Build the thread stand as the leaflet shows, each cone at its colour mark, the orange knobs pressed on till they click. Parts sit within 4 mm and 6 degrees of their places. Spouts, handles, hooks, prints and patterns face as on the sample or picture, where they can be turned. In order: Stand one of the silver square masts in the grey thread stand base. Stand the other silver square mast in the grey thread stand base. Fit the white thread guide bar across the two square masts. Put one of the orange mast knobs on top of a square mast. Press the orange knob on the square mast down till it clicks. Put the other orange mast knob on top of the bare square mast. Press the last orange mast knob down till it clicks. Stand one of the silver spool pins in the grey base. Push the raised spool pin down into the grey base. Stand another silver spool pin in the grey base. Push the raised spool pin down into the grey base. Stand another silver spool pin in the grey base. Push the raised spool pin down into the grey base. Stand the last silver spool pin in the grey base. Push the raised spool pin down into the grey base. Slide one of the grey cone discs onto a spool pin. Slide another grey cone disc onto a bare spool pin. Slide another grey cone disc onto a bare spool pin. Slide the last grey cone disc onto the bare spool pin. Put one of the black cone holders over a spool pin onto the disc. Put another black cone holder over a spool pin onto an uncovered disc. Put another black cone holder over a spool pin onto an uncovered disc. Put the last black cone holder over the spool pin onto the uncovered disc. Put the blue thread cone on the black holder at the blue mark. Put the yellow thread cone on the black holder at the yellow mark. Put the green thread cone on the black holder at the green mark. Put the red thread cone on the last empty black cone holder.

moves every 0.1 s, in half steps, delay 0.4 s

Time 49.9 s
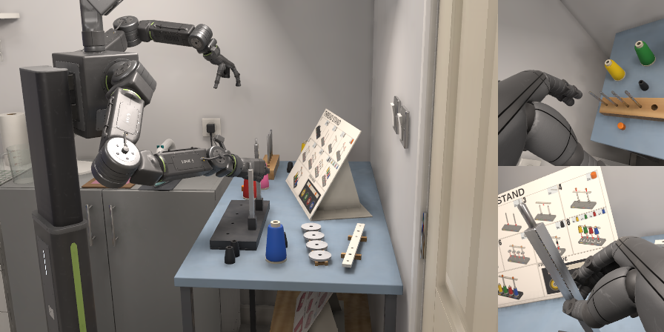C514 R503608659517549586598495483007t513528604i520547606m505547606r492536547l481535543e419578574 L478557776500600500419500441080t513511603i520411604m505410605r492466555l482468550e387508789

R498512499t505540474i495480489m499479487
R498518499502500501500t505541473i495479489m498479486
R498524499t504541473i494478489m498477485
R499528498504502501500
R499532498504502501500
R501532498
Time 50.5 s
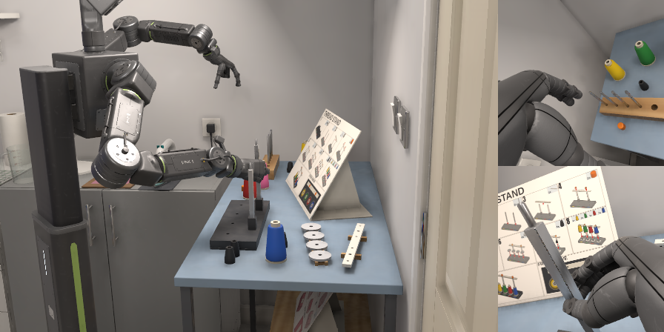C514 R503609659517549586598495483005t514529604i521547605m505547606r492536547l481535543e419578574 L478557776500600500419500441080t513511603i520411604m505410605r492466555l482468550e387508789

R501532498503500503500
R501530498
R499524498
R499518498502502501500
hold
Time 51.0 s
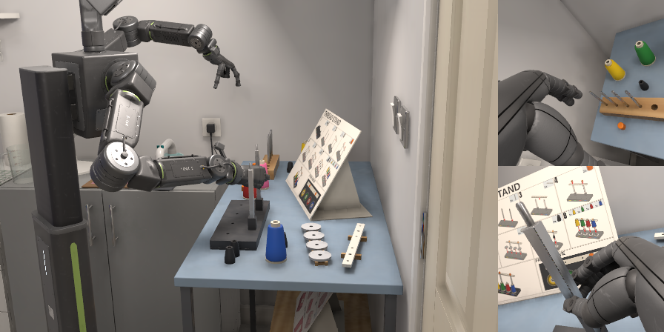C514 R503614658518547587598495483005t514529604i521547606m505547606r492536547l481535543e418581576 L478557776500600500419500441080t513511603i520411604m505410605r492466555l482468550e387508789

hold
hold
hold
R498506499
R498504499500500500500
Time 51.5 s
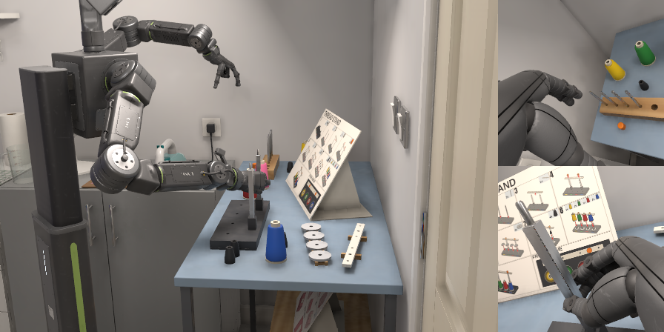C514 R503617658518545588598496482005t514530604i521547606m505547606r492536547l481535543e417583577 L477557776500600500419500441080t513511603i520411604m505410605r492466555l482468550e387508789

R498502499
R498500499502500499500t502532483i495482492m499482490
R498498499t500512496i498494498m500493497
Rt500499500i501500500m500501500
R496498499i501501500
Rt500499500i500502500m500502500
Rt500499499i500502499m500502499
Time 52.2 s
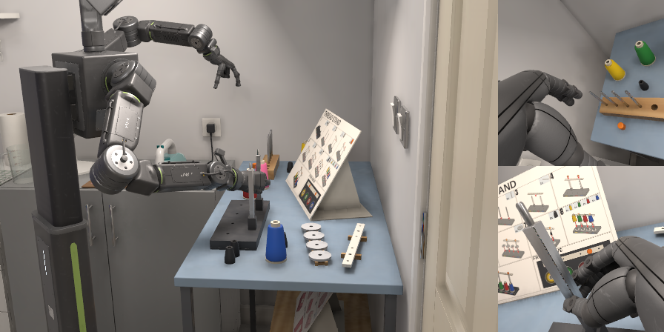C514 R504616658518544588598495482006t514529604i520548606m505547606r492536547l481535543e417583577 L478557776500600500419500441080t513511603i520411604m505410605r492466555l482468550e387508789

Rt500495499i500507499m500506499r500499501l500499501
Rt499492500i499509499m500509499r500499504l500500502
Rt499495501i499507500m500507500r500499503l500499503
Rt499498501i499503500m500503500r500499506l501498505
hold
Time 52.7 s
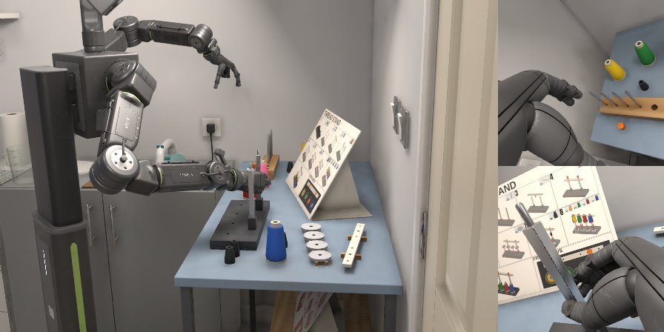C514 R503616658518544588598495482016t514524603i521553605m505553605r492535548l481535543e416583577 L478557776500600500419500441080t513511603i520411604m505410605r492466555l482468550e387508789

R497498495l500500502
R495494486r500500502l500500501
R493490471l500500501
R489484458l501499502
R475482456499500502500t500499500i500501500m500501500
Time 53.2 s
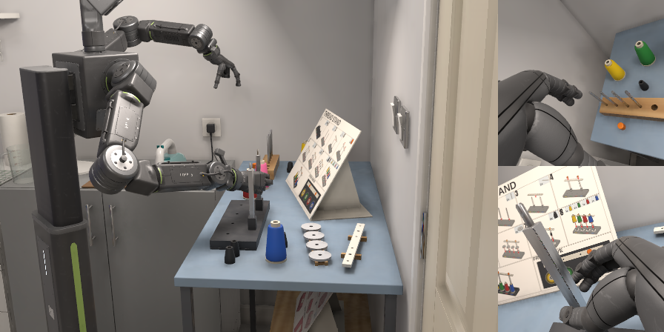C514 R503616658518544588598495482025t513520604i520558605m505558605r492534554l482533548e416583577 L478557776500600500419500441080t513511603i520411604m505410605r492466555l482468550e387508789

R459480470499498502500
R438484491499498502500
R419490509497498503500m500501500
R420504513497496503500
R435520509497496503500
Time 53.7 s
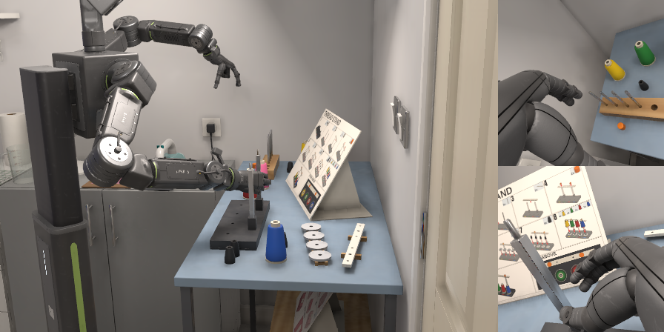C514 R499613651517544588598496482026t513520604i520559605m505558605r492534555l483532550e413575573 L478557776500600500419500441080t513511603i520411604m505410605r492466555l482468550e387508789

R472530496497496503500
R514534481496496505500
R549526472496496505500
R574512471496496505500
R575500477
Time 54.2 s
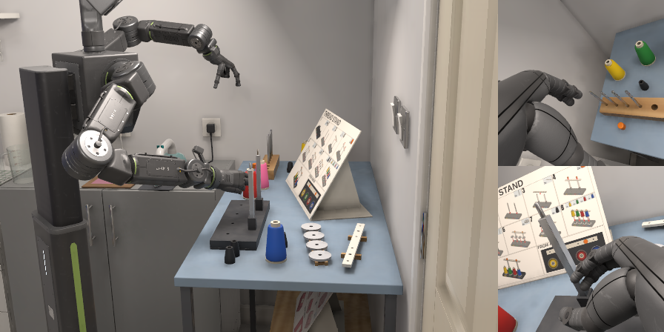C514 R487616652515546587599498484027t513520604i520559605m505559605r492534555l483532550e403572573 L477557776500600500419500441080t513511603i520411604m505410605r492466555l482468550e387508789

R560494485
R538494492
R518494497
R506496500500500500500
hold
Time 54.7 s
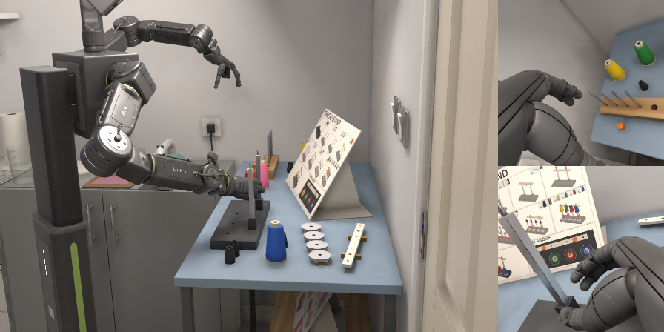C514 R499618647511548587599501487027t513520604i520559605m505559605r492534555l483532550e417569569 L478558776500600500419500441080t513511603i520411604m505410605r492466555l482468550e387508789

hold
hold
R496502507
R498504516
R498510529
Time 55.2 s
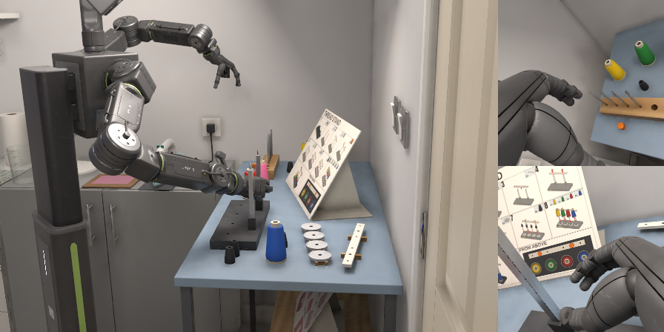C514 R502618647511548587599501487027t513520604i520559605m505559605r492534555l483532550e420568569 L478557776500600500419500441080t513511603i520411604m505410605r492466555l482468550e387508789

R501514540498500499500
R502516544
R504516545
R502514538
R500510529
